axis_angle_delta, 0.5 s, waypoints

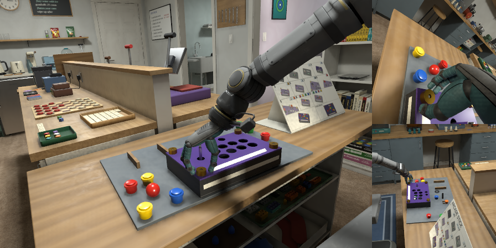R 419 224 80, -1 -1 -100, 57 82 -1, 30, tips 13 18 104, 20 60 106, 5 60 105. Base. Camera 1 497 358, 82 -47 -31, -51 -86 -6

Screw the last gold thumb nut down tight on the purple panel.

position: 0.1 0.1 0.1; rotation: 0.01 0.00 1.00 63.5; gripper: 3.0; thumb: 0.0 0.0 0.0; index: 0.0 0.0 0.0; middle: 0.0 0.0 0.0
base: 0.0 0.0 0.0
